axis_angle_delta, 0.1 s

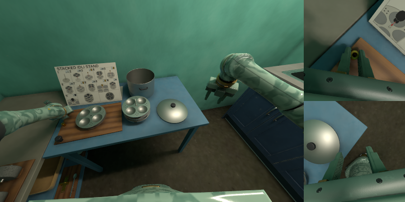R 486 -333 243, 14 -11 -98, -51 -86 2, 50. L 577 597 27, 48 42 -77, 66 -76 -1, 16. Base. Head -2 47. Camera 129 -3 624, 68 -2 -73, -3 -100 0

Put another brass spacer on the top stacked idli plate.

right position: 0.0 0.0 0.0
left position: -0.1 -0.2 2.0; gripper: 0.0
base: 0.0 0.0 0.0
